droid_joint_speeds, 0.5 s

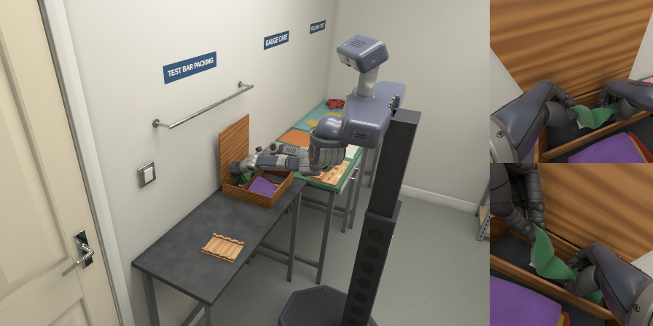R joints 15 27 -6 54 30 -40 -23, 632 -235 840, 14 20 -97, 99 3 15, 18, tips 16 28 125, 21 63 125, 4 60 125, -13 59 123, -27 58 109. L joints -56 53 79 45 -16 -26 -11, 626 -137 902, 13 -49 -86, -99 -2 -14, 0, tips 14 -43 124, 23 -54 127, 4 -49 125, -12 -47 121, -28 -49 109. Torso joints 707. Base. Camera -185 1228 1831, 44 -76 -48, -86 -50 1

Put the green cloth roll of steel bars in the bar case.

[0.01, -0.03, 0.00, 0.10, 0.01, -0.02, -0.01, 0.70, 0.001, -0.015, -0.002, 0.000, 0.016, 0.000, 0.000, 0.025, 0.001, 0.000, 0.028, 0.000, -0.001, 0.029, 0.000, 0.02, 0.00, -0.01, -0.02, 0.00, 0.01, -0.01, 1.00, 0.000, 0.000, 0.000, 0.000, 0.000, 0.000, 0.000, 0.000, 0.000, 0.000, 0.000, 0.000, 0.000, 0.000, 0.000, 0.000, 0.000, 0.000, 0.000]
